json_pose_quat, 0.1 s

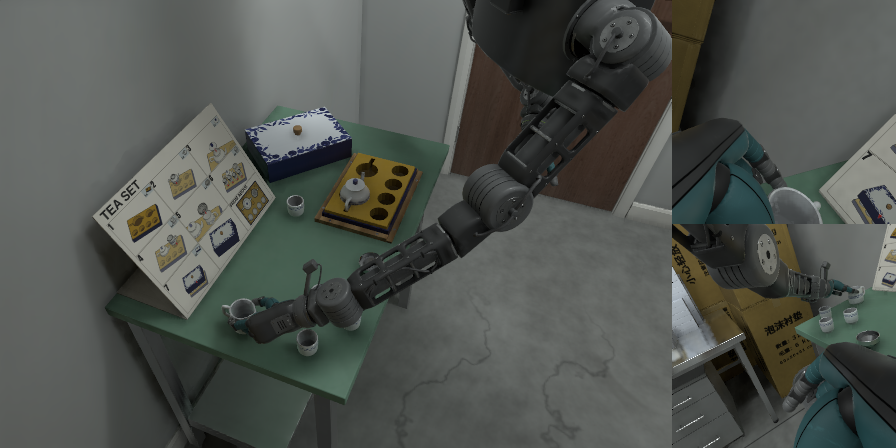R 31 164 170, -3 79 -61, 100 4 0, 39, tips 15 10 124, 15 84 126, 6 43 74, -10 40 66. L 740 150 61, 34 -78 -53, -92 -40 0, 30, tips 15 -16 124, 15 -77 126, 6 -44 66, -10 -41 58. Base. Camera 810 802 970, -27 -64 -72, -92 40 0
{"right": {"position": [0.031, 0.164, 0.170], "rotation": [0.319, -0.621, -0.646, -0.308], "gripper": 0.039, "thumb": [0.015, 0.010, 0.124], "index": [0.015, 0.084, 0.126], "middle": [0.006, 0.043, 0.074], "ring": [-0.010, 0.040, 0.066]}, "left": {"position": [0.740, 0.150, 0.061], "rotation": [0.266, 0.731, -0.480, 0.405], "gripper": 0.030, "thumb": [0.015, -0.016, 0.124], "index": [0.015, -0.077, 0.126], "middle": [0.006, -0.044, 0.066], "ring": [-0.010, -0.041, 0.058]}, "base": [0.000, 0.000, 0.000]}

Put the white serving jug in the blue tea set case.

{"right": {"middle": [0.006, 0.044, 0.074], "ring": [-0.010, 0.040, 0.065]}, "left": {"position": [0.735, 0.146, 0.076], "rotation": [0.269, 0.727, -0.486, 0.403], "gripper": 0.015, "thumb": [0.016, -0.039, 0.120], "index": [0.017, -0.054, 0.121], "middle": [0.006, -0.044, 0.064], "ring": [-0.010, -0.042, 0.057]}}
